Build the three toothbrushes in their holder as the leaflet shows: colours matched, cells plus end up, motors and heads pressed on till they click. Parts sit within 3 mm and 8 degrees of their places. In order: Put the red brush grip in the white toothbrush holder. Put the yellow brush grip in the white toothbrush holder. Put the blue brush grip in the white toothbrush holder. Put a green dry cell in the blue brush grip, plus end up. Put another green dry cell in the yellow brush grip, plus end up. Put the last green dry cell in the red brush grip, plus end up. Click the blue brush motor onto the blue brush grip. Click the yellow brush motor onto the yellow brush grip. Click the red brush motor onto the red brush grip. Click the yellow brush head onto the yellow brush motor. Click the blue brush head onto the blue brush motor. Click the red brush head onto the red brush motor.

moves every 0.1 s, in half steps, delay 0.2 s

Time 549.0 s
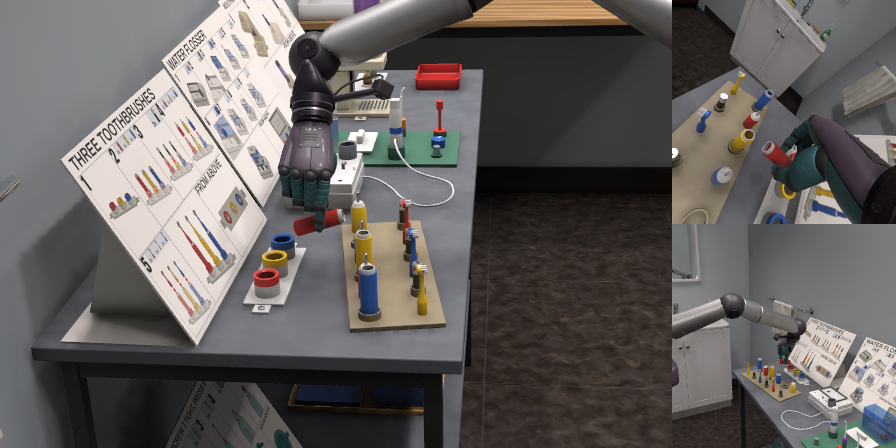C524 R486653611501600500483500402009t516530624i515562625m507545563r490542556l478541551e569570639

R485484500494550482500
R485484500494550484500
R487484501493550486500
R487484501491550485500
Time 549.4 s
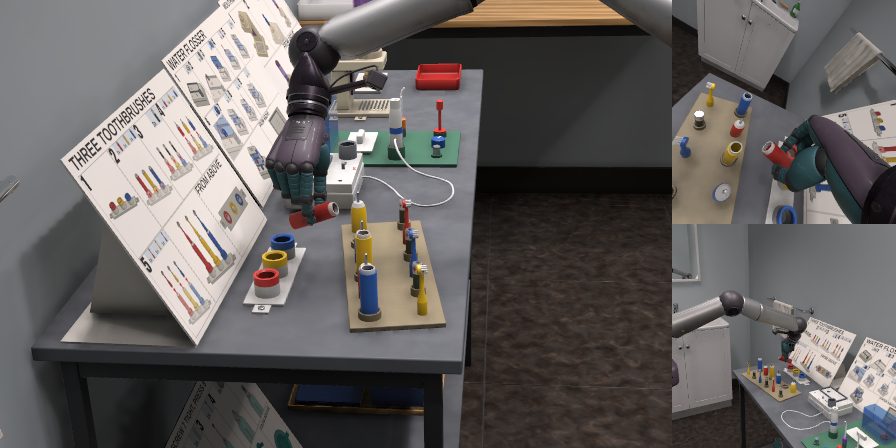C524 R484651611509599496460500408009t516530624i515563625m507545563r490542556l478542551e569568638

R487486501491550487500
R487488501491550487500
R487488501490552489500
R488488499490552491500
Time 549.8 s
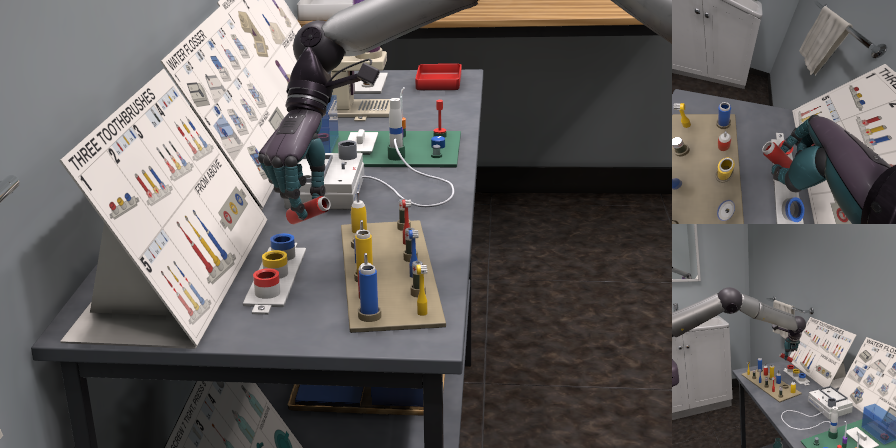C524 R481649610515598487434500425009t516530624i515563625m507545563r490542556l478542551e570565637

R488488499490552491500
R488490499489552493500
R488492499488552493500
R490492499487552494500
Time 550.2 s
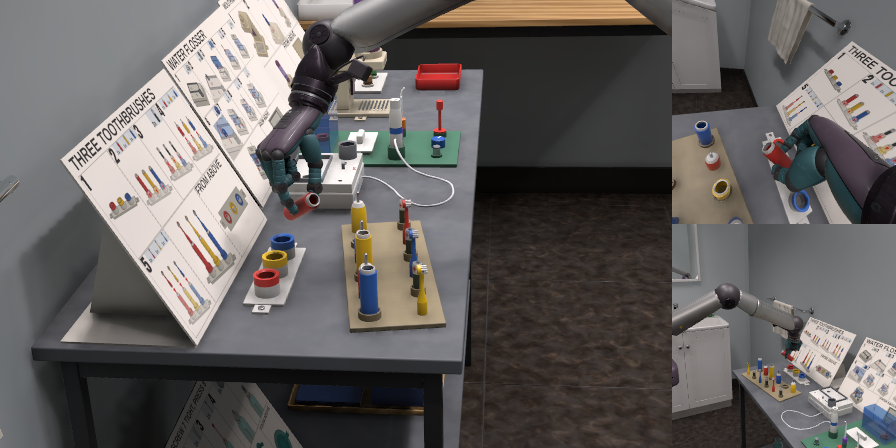C524 R479647610515596477415500447009t516530624i515563625m507545563r490542556l478542551e572561637

R490492499488552497500
R490492499488552497500
R490492499488552497500
R490494497488552497500
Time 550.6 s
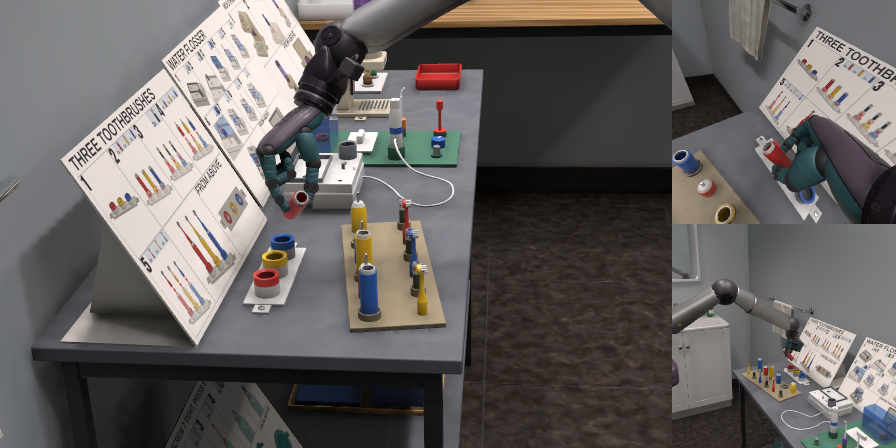C524 R477646609509594467404500472009t516530624i515563625m507545563r490542556l478542551e575556636

R492494500488552499500
R492496498489552501500
R494494498489552501500
R494496498489552501500
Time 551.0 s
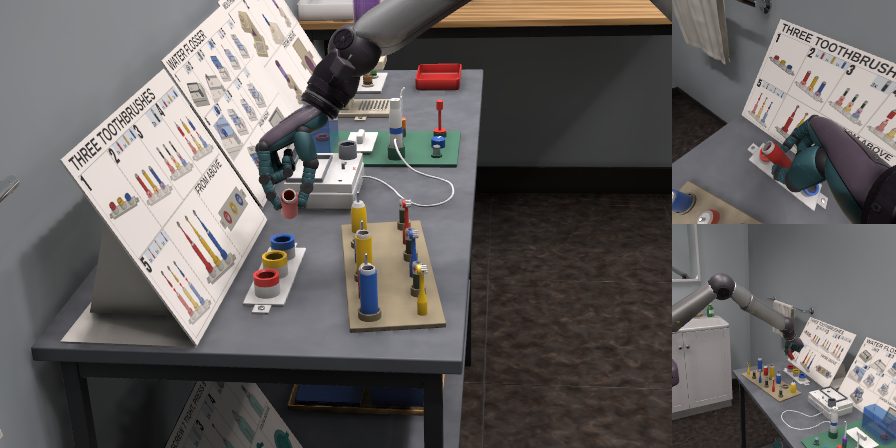C524 R475645609501592460400500497009t516530624i515563625m507545563r490542556l478542551e576552633

R495496497489550501500
R497498497489550503500
R497498497488552505500
R497500495488552505500
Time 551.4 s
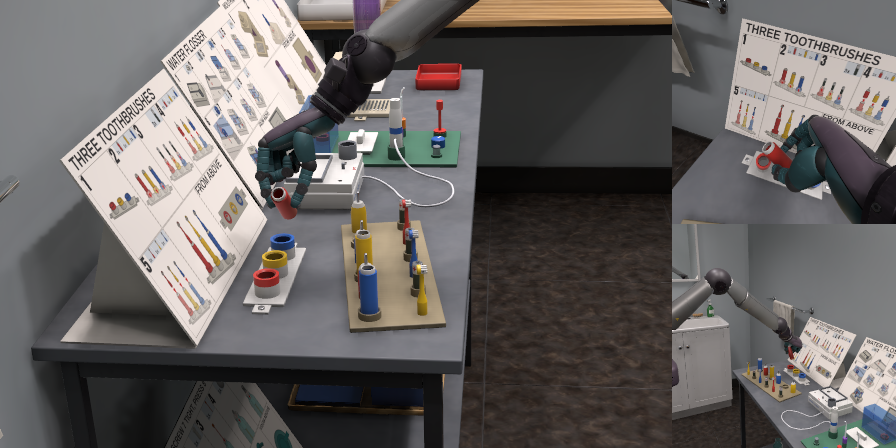C524 R473645608487589455404500528009t516530624i515563625m507545563r490542556l478542551e577547628

R497500495488552505500
R500500494490552508500
R500502494490552508500
R502502494489552510500
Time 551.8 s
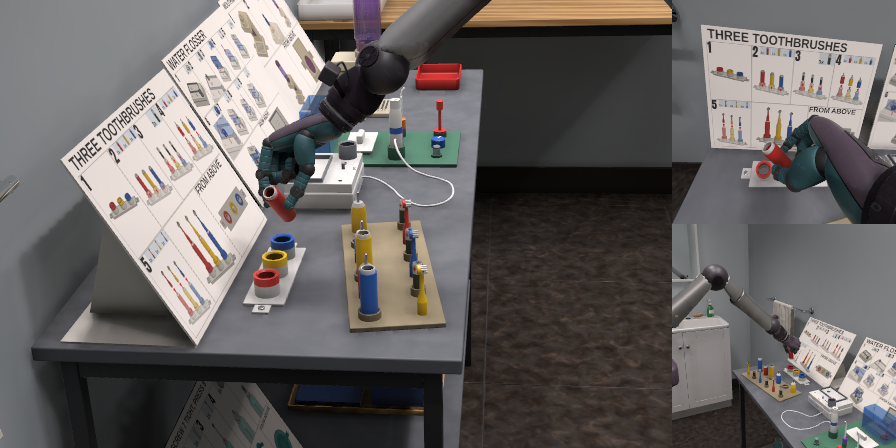C524 R472645608473585455414500551009t516530624i515563625m507545563r490542556l478542551e577544621

R502502494489552510500
R503504495491550510500
R504504493491550512500
R504504493491550512500
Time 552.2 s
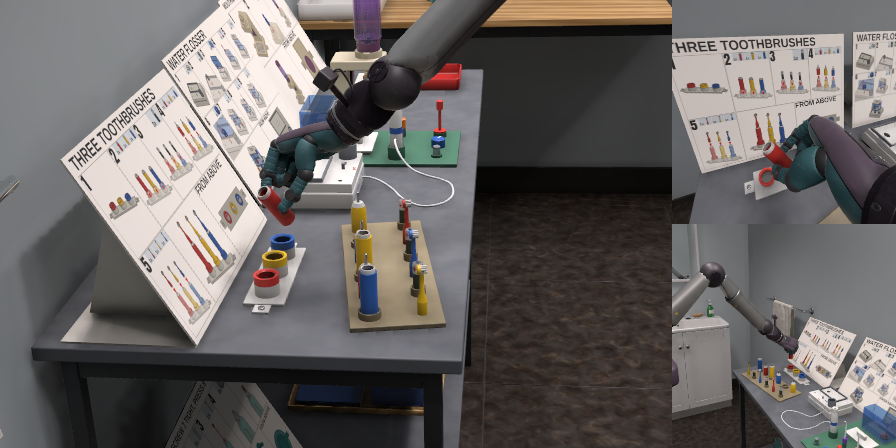C524 R471646607457581460432500573009t516530624i515563625m507545563r490542556l478542551e576543611

R504506493492552514500
R506506493492552514500
R506508491493550517500
R506508491493550517500
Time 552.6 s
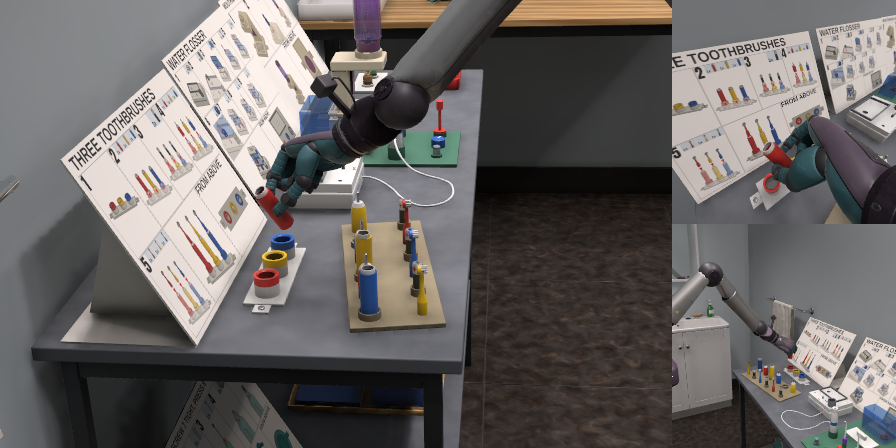C524 R470646606442576470454499589009t516530624i515563625m507545563r490542556l478542551e574544603

R506508491495550519500
R506508491497550520500
R506510491498548522500
R506510491498548522500
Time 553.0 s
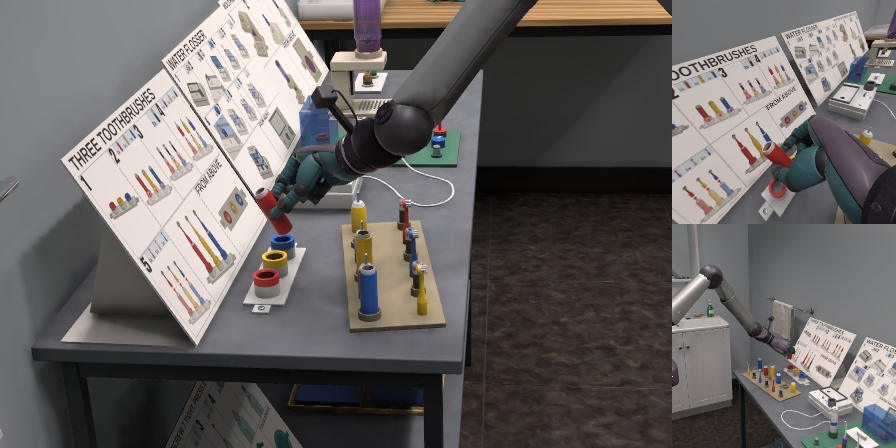C524 R471647605427567488483499599009t516530624i515563625m507545563r490542556l478542551e571548597

R506512491500548523500
R506512491500548523500
R505512489502548525500
R505512489503548526500
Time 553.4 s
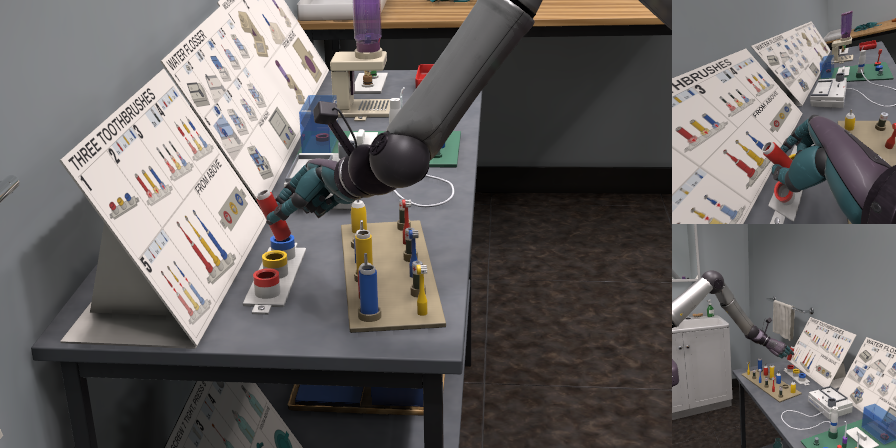C524 R471649604419558508509499600009t516530624i515563625m507545563r490542556l478542551e567554590

R505512491507546527500
R505514491509546527500
R504514493512546526500
R502516492512546526500
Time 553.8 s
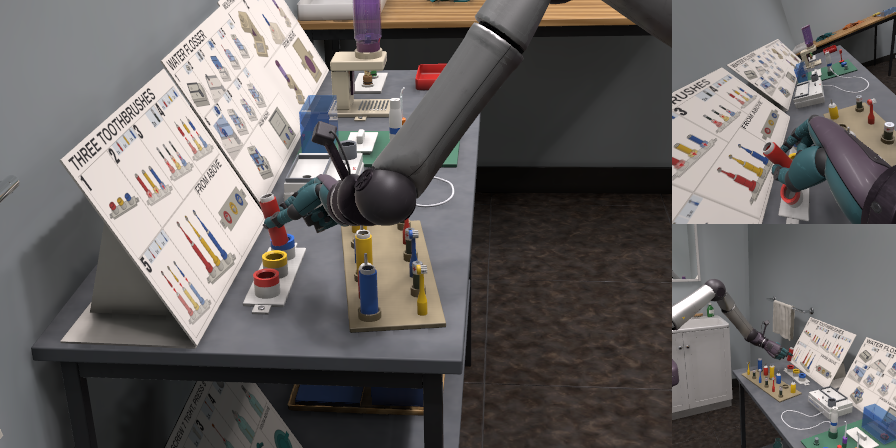C524 R471650604416547528531499595009t516530624i515563625m507545563r490542556l478542551e563565583

R500516492514544526500
R502514494512538524500
R501512496511528520500
R502506499507518512500
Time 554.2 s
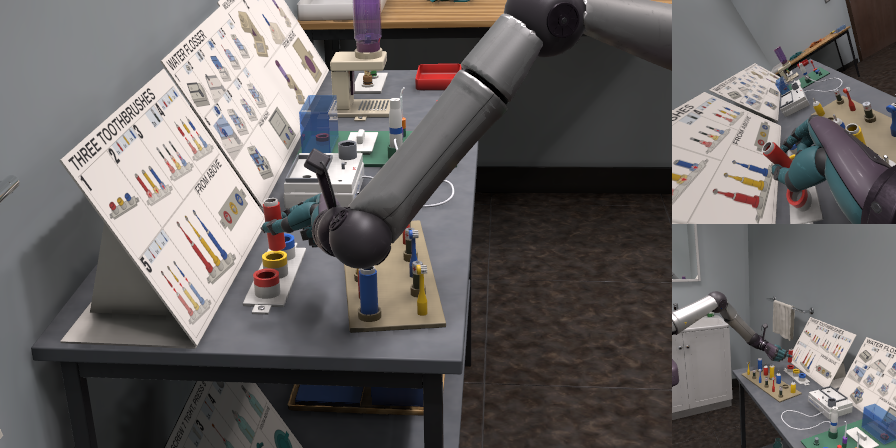C524 R471652603420533551553498585009t516530624i515563625m507545563r490542556l478542551e559581577

hold
hold
hold
hold
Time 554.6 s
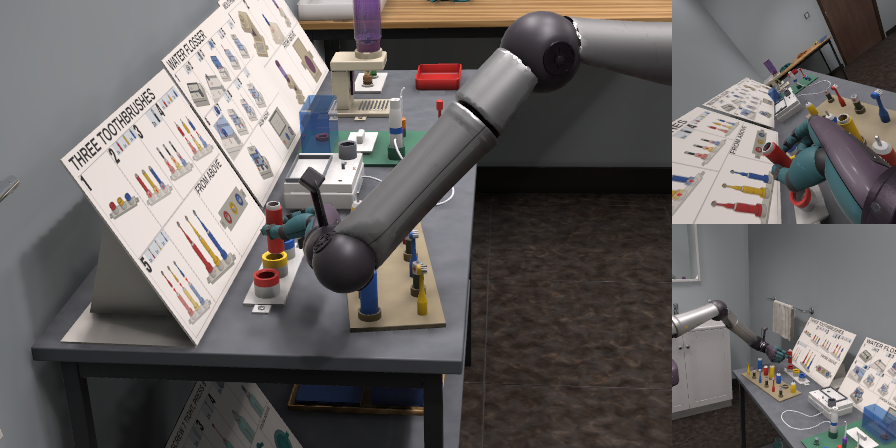C524 R471653603423527558560499580009t516530624i515563625m507545563r490542556l478542551e558587575

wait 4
R501498504
hold
hold
R499500502
R498504499
R495506497501500498500
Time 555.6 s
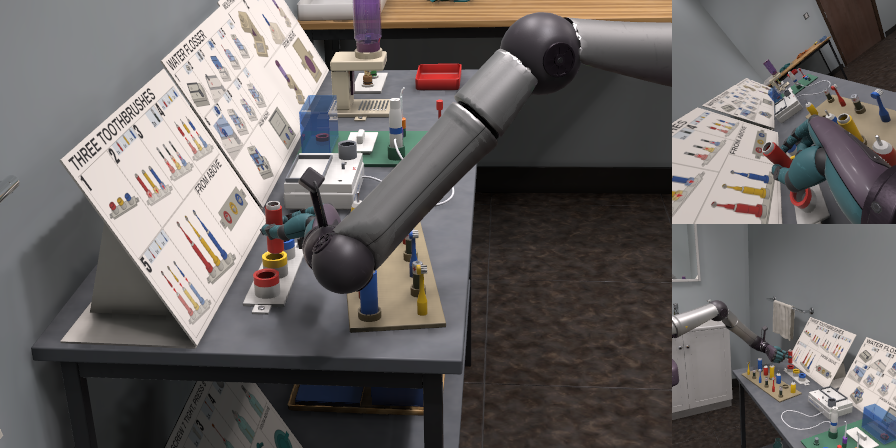C524 R471653603423527558560499580009t516530624i515563625m507545563r490542556l478542551e558587575

R495508497
R495508495499500498500
R493508494
R493508494
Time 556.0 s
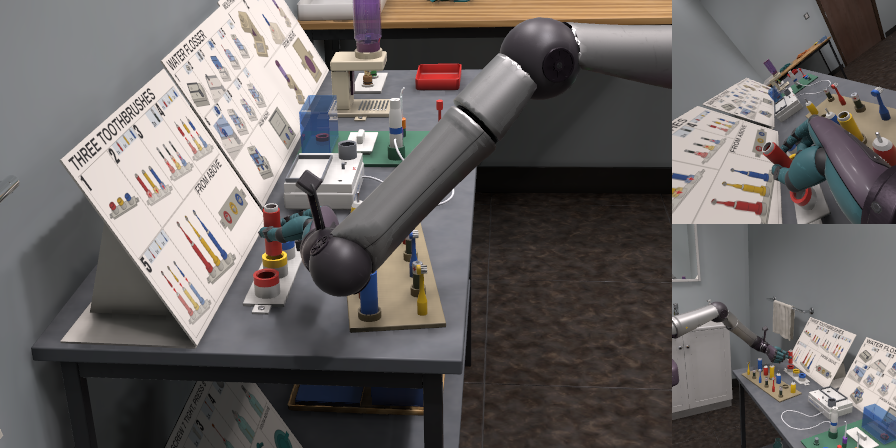C524 R470654603423527558560498580009t516530624i515563625m507545563r490542556l478542551e558590575

R493508494501500498500
R493508496
R493508496
R495510497499500498500
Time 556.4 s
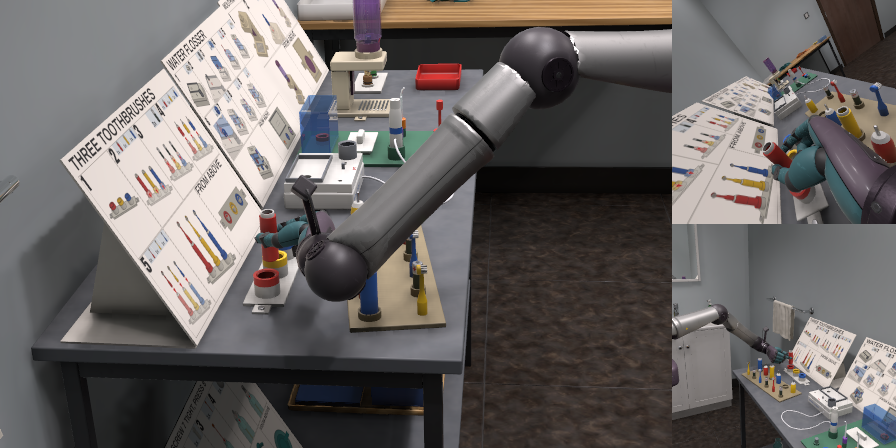C524 R469656601424528558560498580009t516530624i515563625m507545563r490542556l478542551e558593574

R495510495
R495510497
R497510497
R498512499
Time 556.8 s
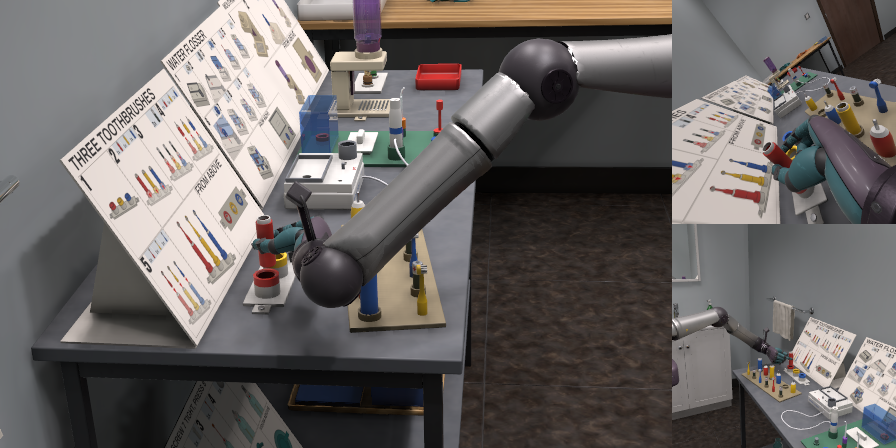C524 R468658600424529558560497580009t516530624i515563625m507545563r490542556l478542551e558596574

R500512500
R500512500
R502514501
R502514501
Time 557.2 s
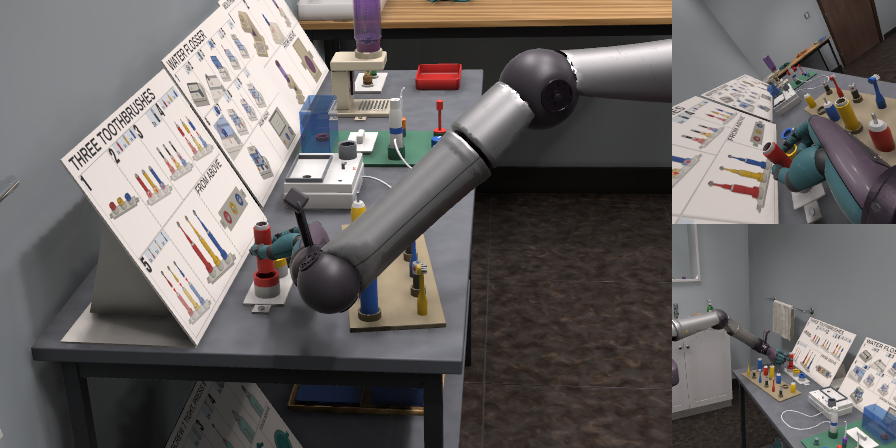C524 R467660600424529558560497580009t516530624i515563625m507545563r490542556l478542551e558599573

R501514502
R501512502
R501512502
R501512502
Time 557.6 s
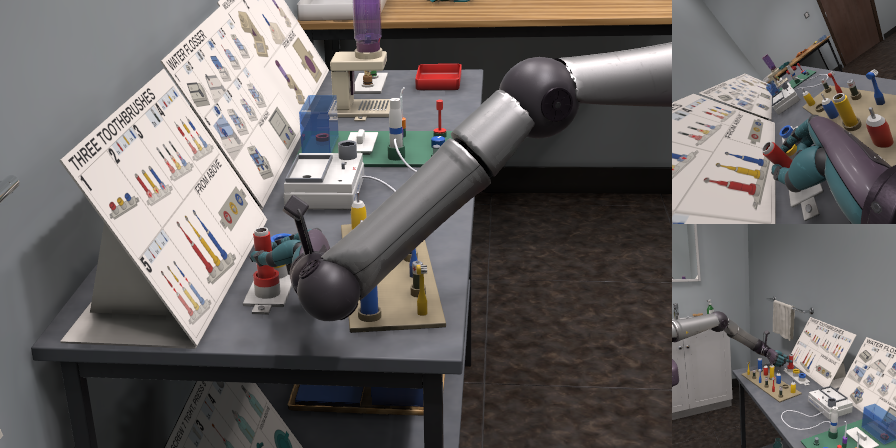C524 R467662600424529558560497580009t516530624i515563625m507545563r490542556l478542551e558602573

R501514502
R501514502
R503514503
R503512503
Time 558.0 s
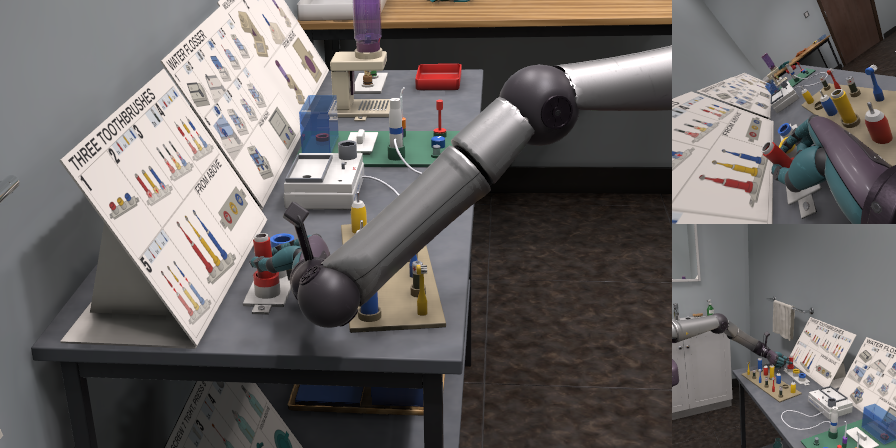C524 R467664600424529558560497580009t516530624i515562625m507545563r490542556l478542551e558604573

R503512503
R501510502
hold
hold
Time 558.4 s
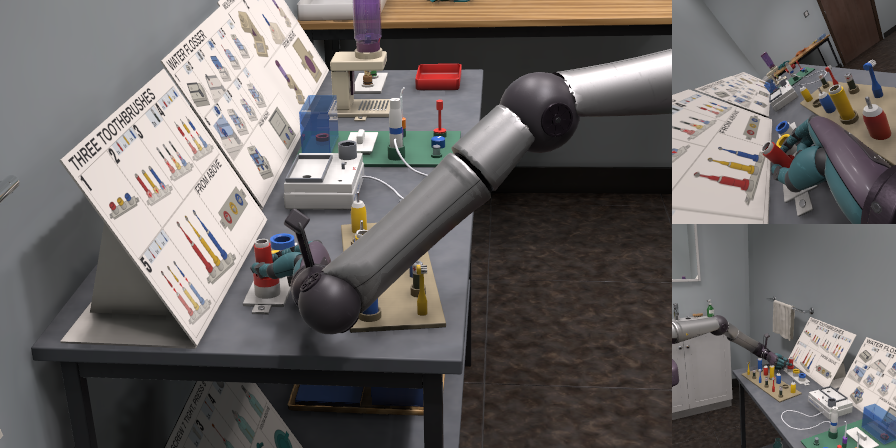C524 R467667600424529558560497580009t516530624i515562625m507545563r490542556l478542551e558606573

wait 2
Rt500507498i501493498
Rt500501500i500499500
Rt500498500i500502500
Rt500496500i500504500
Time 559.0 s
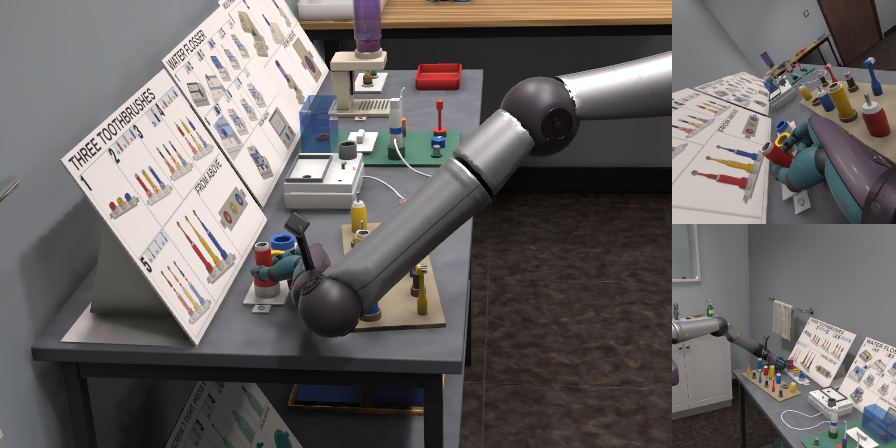C524 R467667600424529558560497580010t516529624i515563625m507545563r490542556l478542551e558607573

Rt500491500i500510500m500500502r500499502l500499501
Rt500491500i500510500m500498506r500498506l501498505
Rt500495500i500506500m499498507r500499505l500499504
Rm499499508l501498504
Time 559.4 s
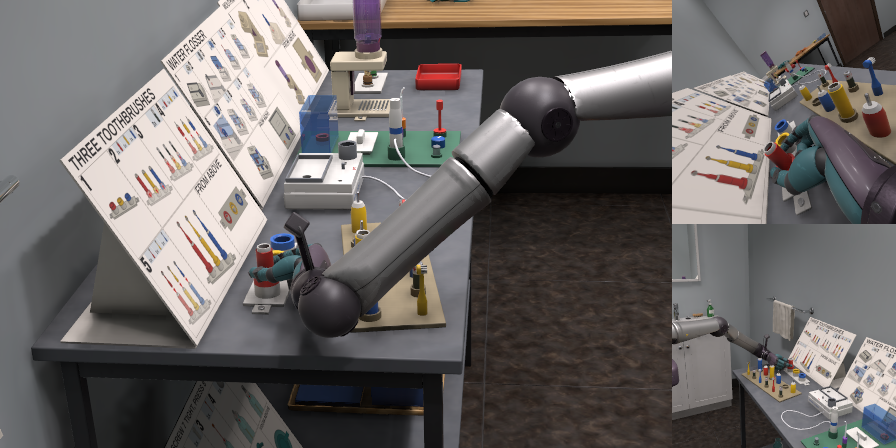C524 R467667600424529558560497580023t516520624i515573625m507544567r490541559l478540553e558607573

R502486501499496498500r500500502l501499504
R504464501498488491500m500500504r500500502l501499504
R508442502496480482500m500500502
R517426505494470476500r500500502
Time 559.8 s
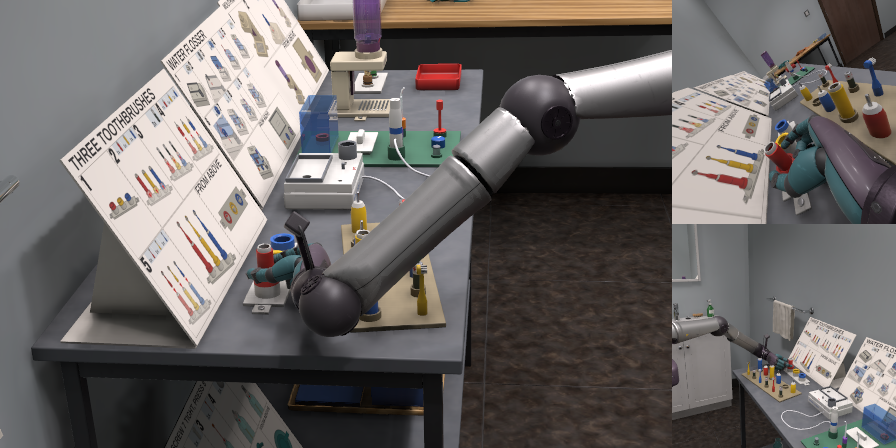C524 R467665599423531555557496582023t516520624i515574625m506543573r490541563l479539558e558603573

R528426505494464469500r500500502l500500501
R539432508494462467500r500500502
R551448511492462467500r500500502
R560460516492462467500
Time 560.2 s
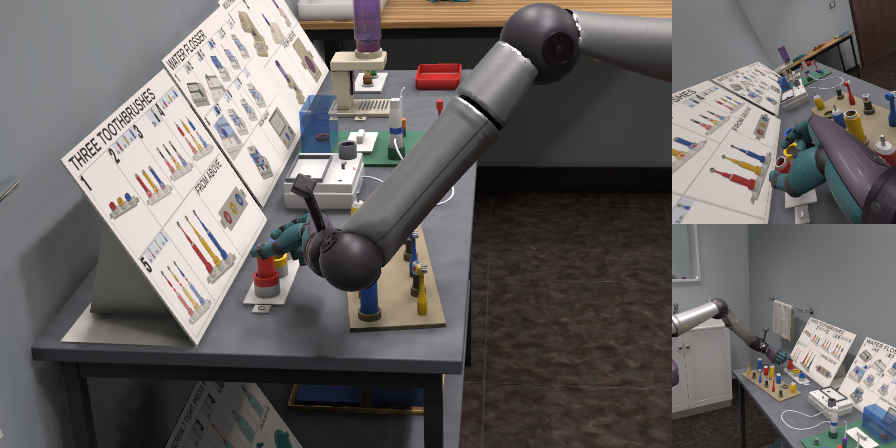C524 R470654599420545539540491591023t516520624i515574625m506543574r490541565l478539559e560578577

R565472519492460467500
R572482523492460467500
R576490524493460465500
R580496526493460465500
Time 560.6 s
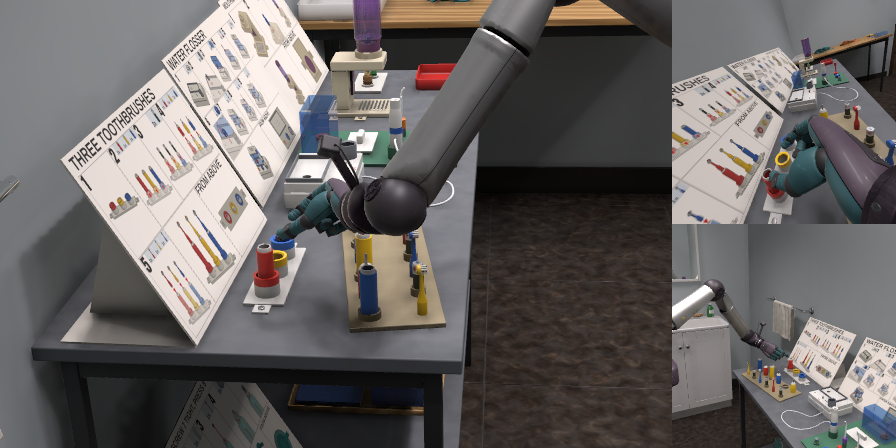C524 R479651601422559522520490597023t516520624i515574625m506543574r490541566l478539559e566558584

R582502526495460465500
R582506528494460467500
R583508530492460467500
R581508530492460467500
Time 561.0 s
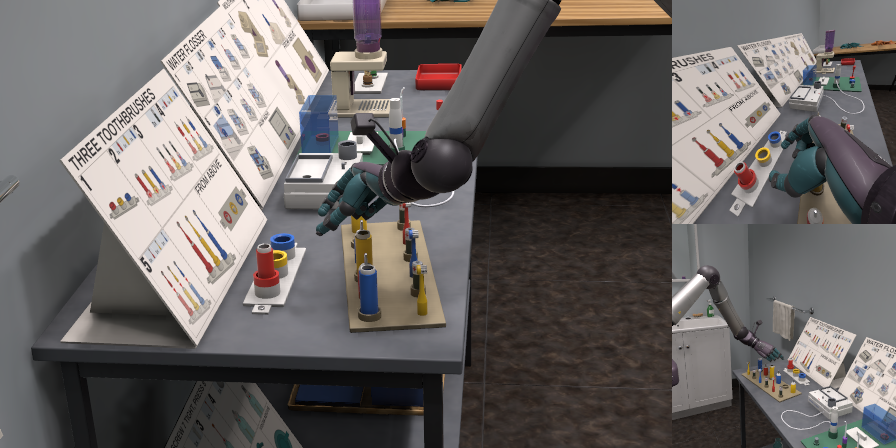C524 R493652605433574502494492599023t516520624i515574625m506543574r490541566l478539559e574545592

R576508526492464469500
R565508521495468474500
R547506517495476480500
hold
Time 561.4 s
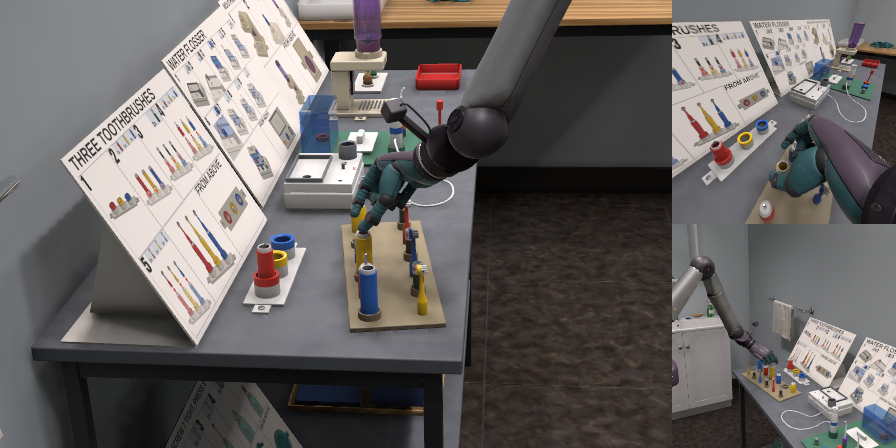C524 R504653608445583488476498597023t516520624i515574625m506543574r490541566l478539559e582536599

R513500506500494494500
hold
hold
hold
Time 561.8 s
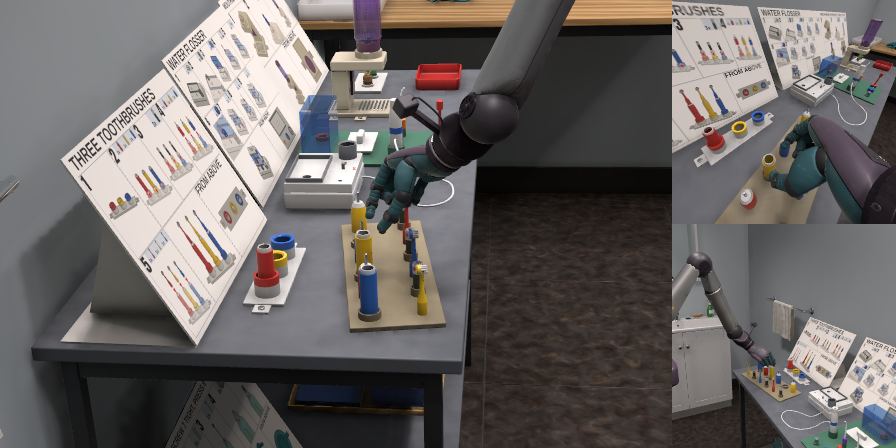C524 R507654609451586484470500595023t516520624i515574625m506543574r490541566l478539559e584534601

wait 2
R490516497
R481532493t500504500i500495500
R475542491
R475540491t500504500i500495500
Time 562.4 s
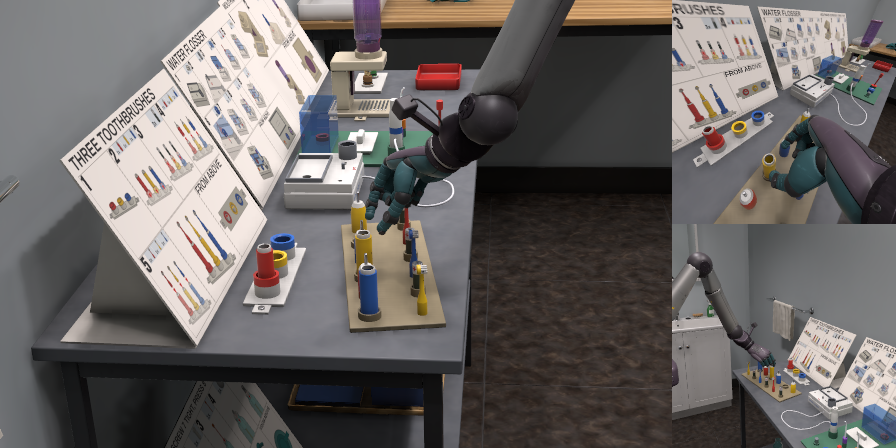C524 R505657608451586485470500595021t516522624i515572625m506543574r490541566l478539559e582536601

R485526496t499504500i499495500
R492514498i499495500
Rt499503500i500495500
Rt500504500i501494500
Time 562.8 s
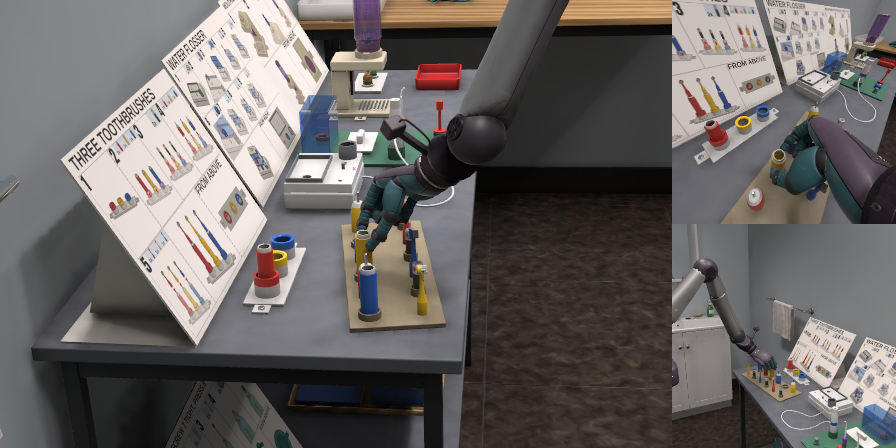C524 R503661607451586485470500595014t515526624i515567626m506543574r490541566l478539559e578540600

Rt500504500i501494500
Rt500504500i500496500
Rt500503499i500496498
Rt501507498i501492497m500500498r500500498l501501498
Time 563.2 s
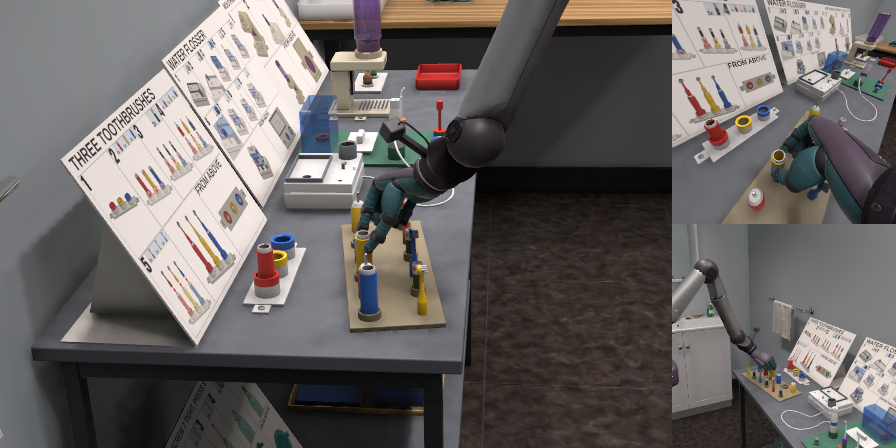C524 R503661607451586485470500595010t515528625i515563626m506543574r490541566l478539559e577540600

Rt501511497i502488496m500500497r500500497
Ri502489497l501501497
R501494502t501512497m500500497r500500497
R501474502m500500497r500500497l500500498
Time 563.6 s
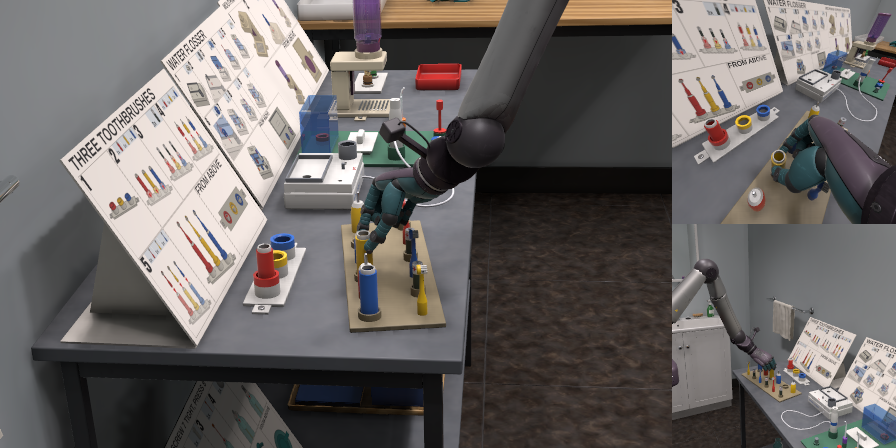C524 R503661607451586485470500595009t515528624i516561625m506543572r490541563l479540557e577540600

R498454501m500500497l500500498
R480446507498504499500m500500497r500500497l500500498
R457450513498510499500
R421458526500514500500m500500497r500501497l500501498
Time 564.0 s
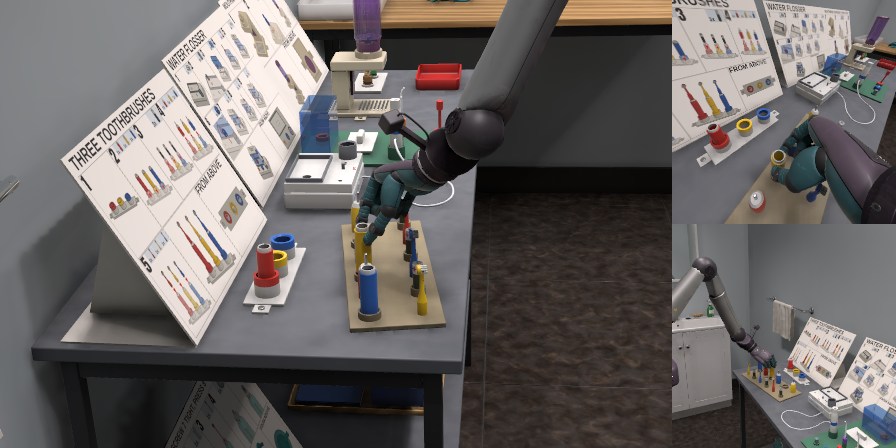C524 R502656607451586485470500595009t515528624i516561625m506544568r490541560l479540555e580537600

R392466533500516500500
R381478536500516500500m500500497r500501498l500501498
R385490536500514500500
R407502529500512500500m500501498r500501498l500501498
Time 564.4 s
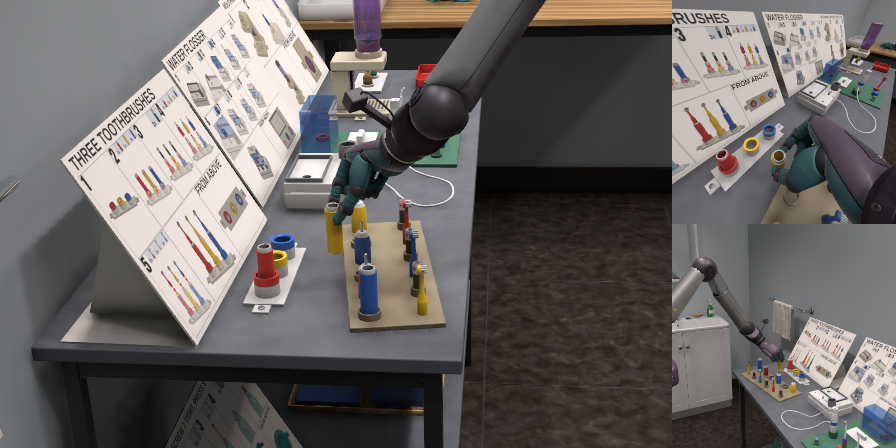C524 R487651612450586489478500598009t515528624i516561625m506544565r490541558l478541553e577541602

R434508524
R461508512499504502500
hold
hold
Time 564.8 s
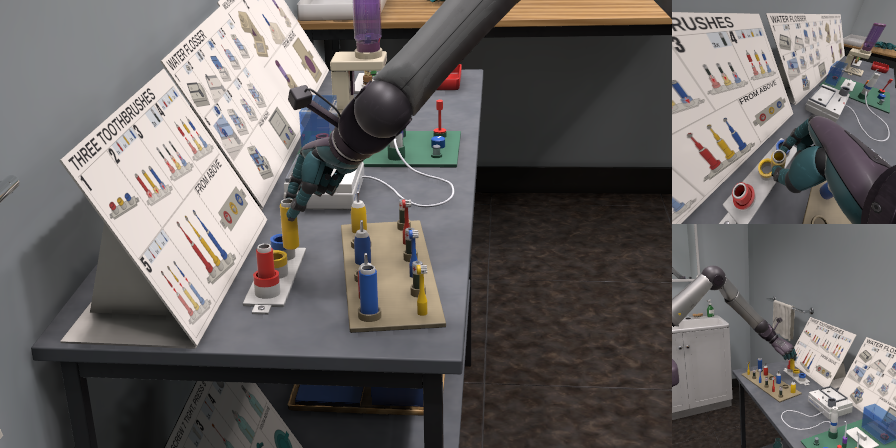C524 R474651616450586491483500599010t515528624i516561625m506545563r490542556l478542551e571548604

hold
hold
hold
hold
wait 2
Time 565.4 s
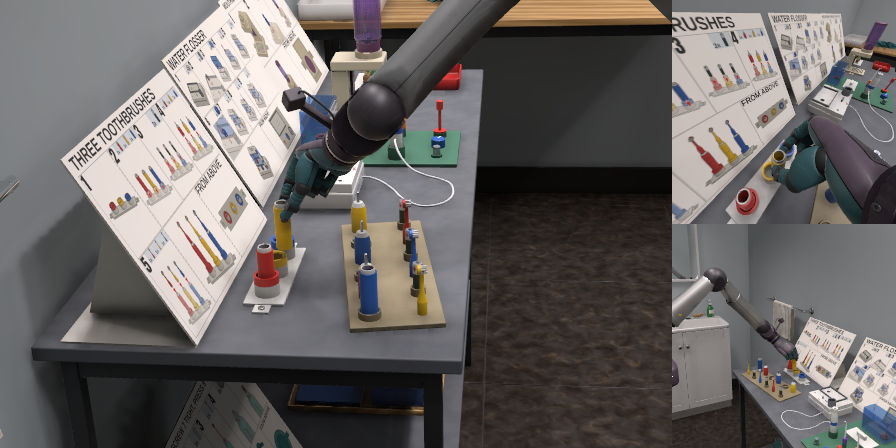C524 R473652616449586491483500599010t515528624i516561625m506545563r490542556l478542551e571549604

hold
R502498499
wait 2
R494502500498500501500
R485506502496500501500
R479508503494500500500
R481508503494500500500
R487512503
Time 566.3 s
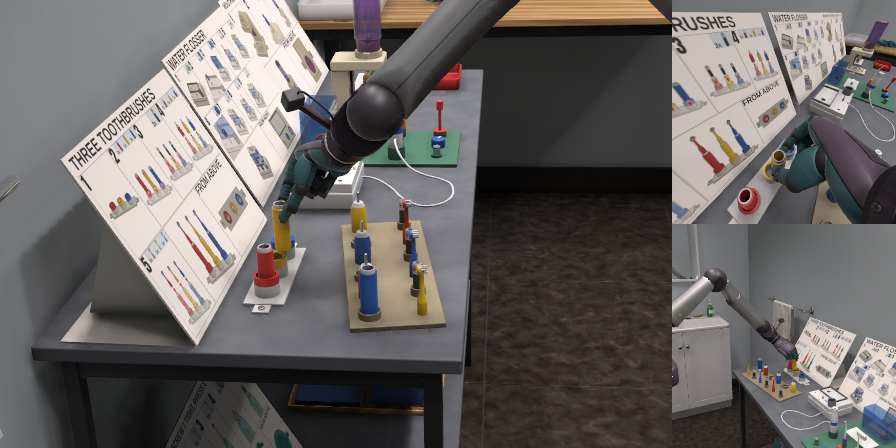C524 R472652616449585490483501599010t515528624i516561625m506545563r490542556l478542551e570550605

R493518502
R498526499t502512497m500500499r500501500
R500532500
R502534501
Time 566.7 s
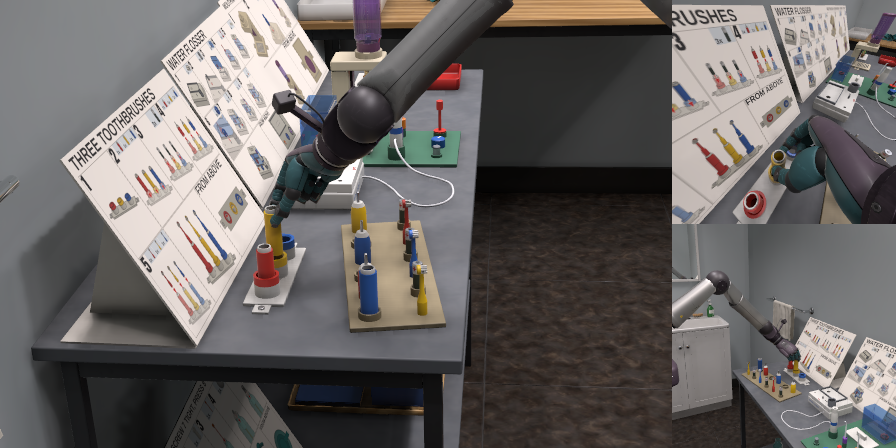C524 R470655616449585488483504599010t515528624i516561625m506545563r490542556l478542551e568553606

R502530501
R504524501
R502518501
R502510501
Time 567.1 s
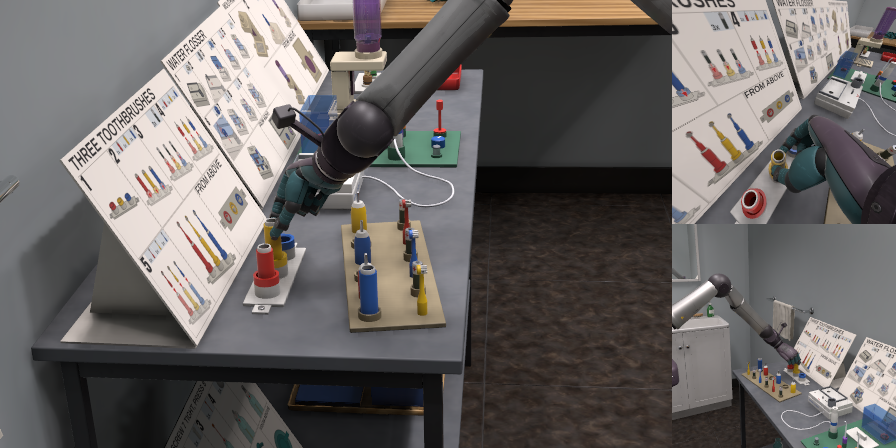C524 R470660616449585488483504598010t515528624i516562625m506545562r490543556l478542551e566556605

hold
hold
hold
Rt502509498i501492498
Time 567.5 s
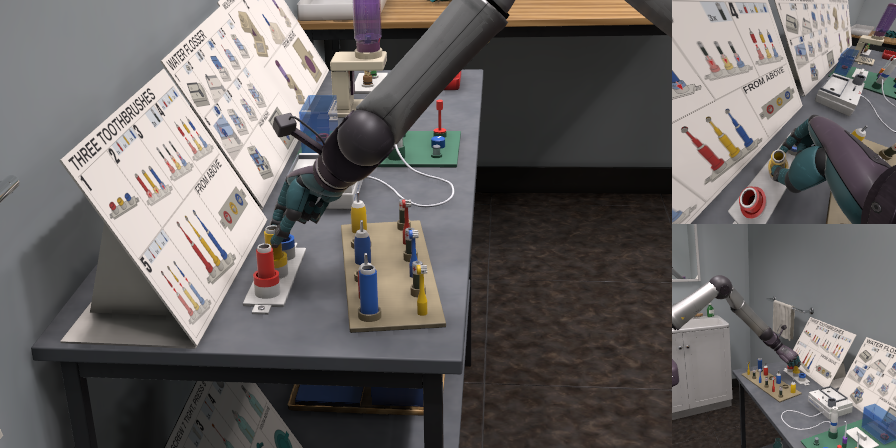C524 R469662616449585488483504598010t515528624i516562625m506545562r490543556l478542551e565557605

Rt500503499i500497499
Rt500499500i500501500
Rt500497500i500503500
Rt500495500i500505500
Rt500490500i500511500m500499505r500498504l500498504
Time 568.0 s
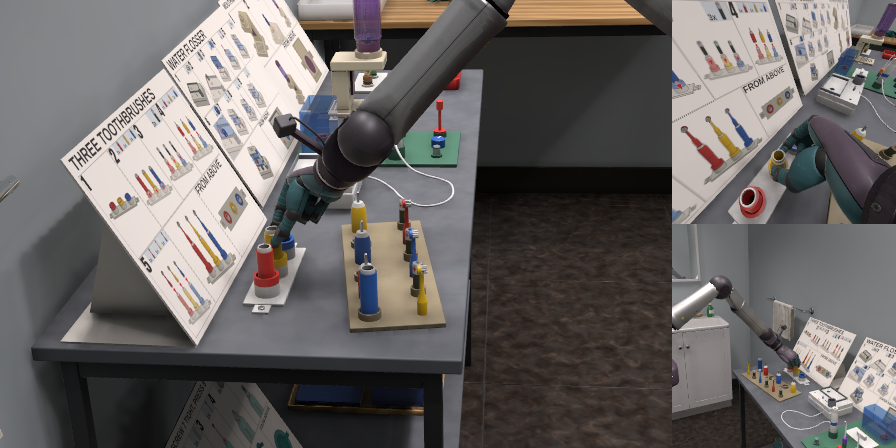C524 R470662616449585488483504598012t515527624i516564626m506545562r490543556l478542551e565557605

Rt500494500i500509500m500499506r500499503l500499503
Rt500497500m500501507r500498507l501498506
Rt500501500m500500506
Rm500500506r500500504l500500503
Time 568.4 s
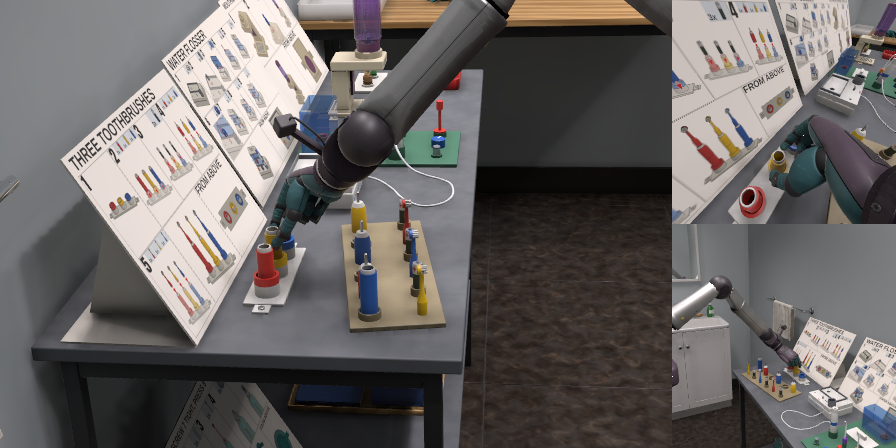C524 R470662616449585488483504598024t515519624i516573626m506544568r490541560l478540554e565557605

R506498500i499500500r500500502l500500502
R525494498r500500502l500500502
R550488493500498500500
R581476476500494500500r500500502
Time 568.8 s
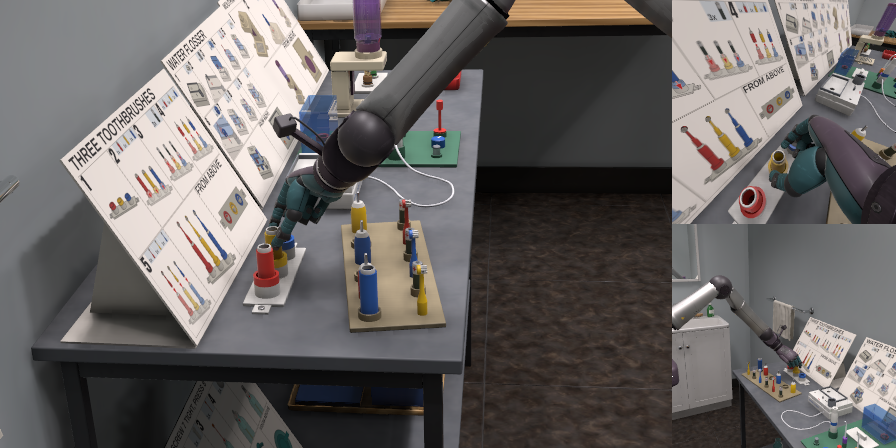C524 R470662616449585488483504598023t515520624i515574626m506544574r490541564l478540558e566556605

R603466455502492501500
R612460428502490501500
R612460408502490499500r500499500
R604464391502488499500
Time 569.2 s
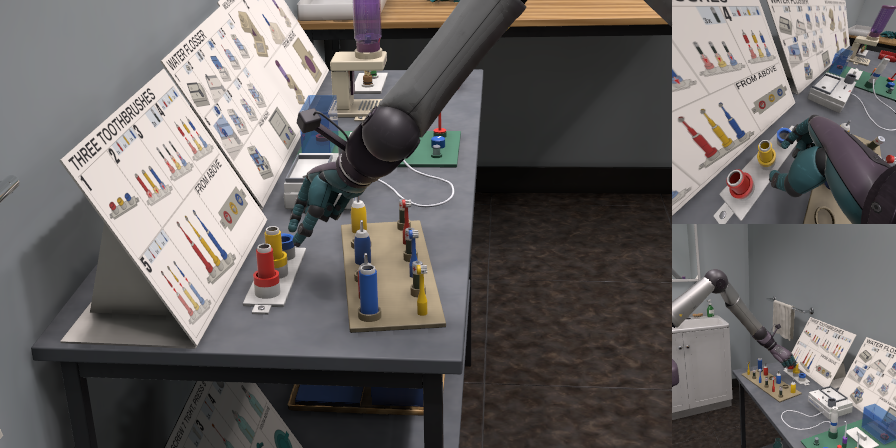C524 R482658611449585487480503598023t515520624i515574626m506544574r490541566l478540559e573546601

R595472383504488499500
R587484384504490499500
R576494392502490499500
R561504413
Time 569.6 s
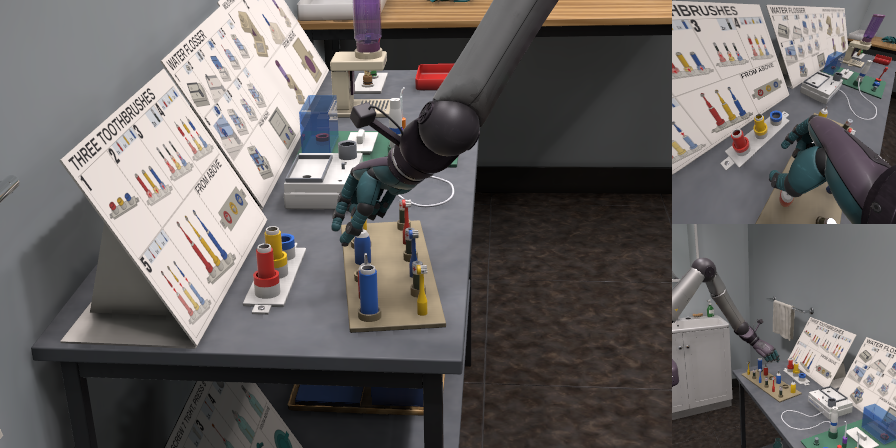C524 R498653595450585485474502597023t515520624i515574626m506544574r490540566l478540559e581537593

R546508438500494500500
R526506464
R515504483
hold
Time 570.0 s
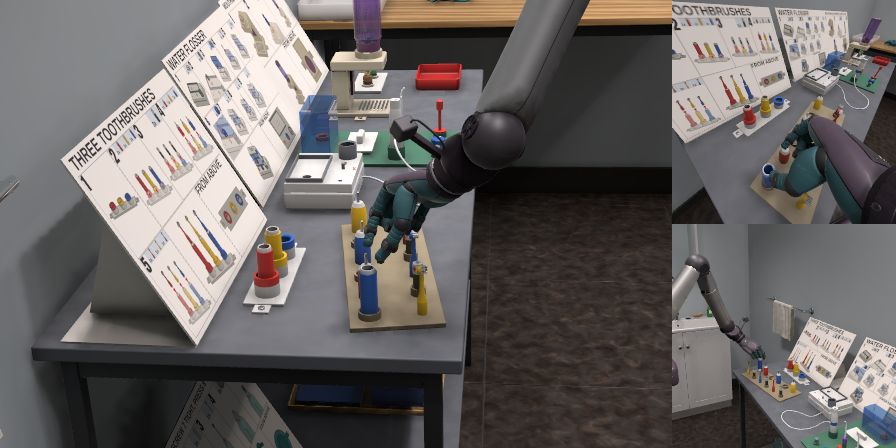C524 R507654580451586484470501596023t515520624i515574626m506544574r490540566l478540559e583536588

hold
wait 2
R501498502
hold
hold
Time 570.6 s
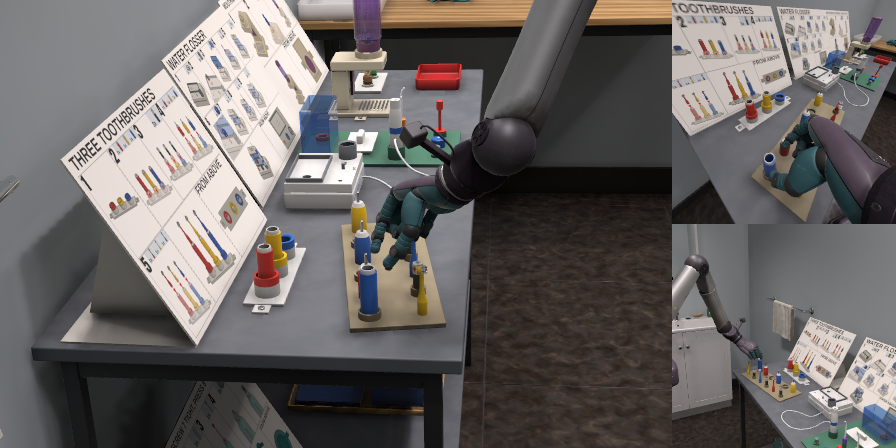C524 R508654579451586484470501595023t515520624i515574626m506544574r490540566l478540559e583537588

hold
R490514499502500501500
R480530497t499504500i500494500e476530483
R474542495e468538479
R474540495t500504500i500494500
R482526497t500504500i500494500
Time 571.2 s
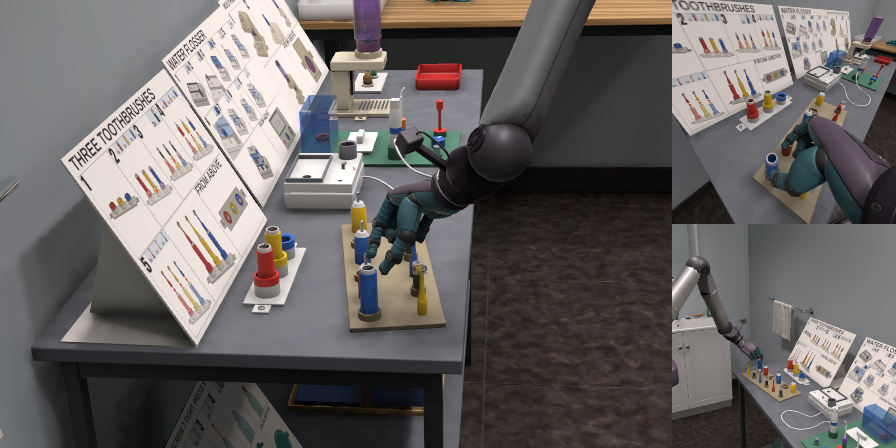C524 R506658579451586485470500595019t515523624i515570626m506544574r490540566l478540559e580540586

Ri500494500
Rt500504500i500493500
Rt500504500i501493500
R502500501t500504500
